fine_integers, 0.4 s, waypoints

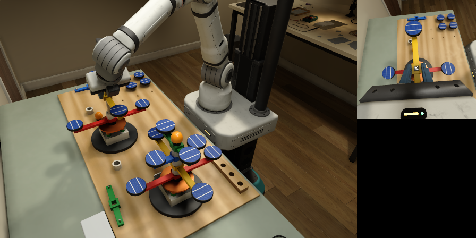R 549 72 1045, 0 -59 -81, -100 0 0, 25. Camera 708 792 1508, -39 -67 -63, -87 50 0
54858,7165,104519,18641,-18639,6091,2476

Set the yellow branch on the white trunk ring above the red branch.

54874,7153,100206,18641,-18639,6084,0
